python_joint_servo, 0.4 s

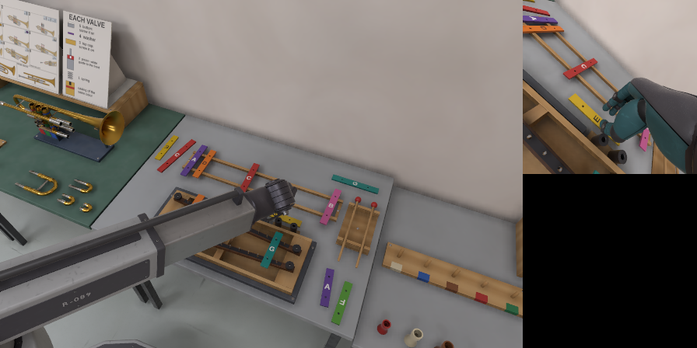R joints 13 76 197 33 -54 -55, 774 -65 79, -3 5 -100, 87 49 0, 16, tips 15 32 122, 24 63 123, 6 63 123, -9 31 78, -19 32 71. Torso joints 701. Base. Camera 263 -474 1000, 48 43 -76, 68 -74 1
arm.servo_j([0.219, 1.327, 0.197, 0.571, -0.936, -0.967])
arm.gripper.move(0.016)
arm.move_thumb(0.015, 0.032, 0.122)
arm.move_index(0.024, 0.063, 0.123)
arm.move_middle(0.006, 0.063, 0.123)
arm.move_ring(-0.009, 0.031, 0.078)
arm.move_little(-0.019, 0.032, 0.071)
torso.move(0.701)
base.move(0.000, 0.000, 0.000)

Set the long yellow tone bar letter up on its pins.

arm.servo_j([0.180, 1.286, 0.198, 0.500, -0.787, -0.768])
arm.move_ring(-0.009, 0.031, 0.077)
arm.move_little(-0.018, 0.032, 0.071)
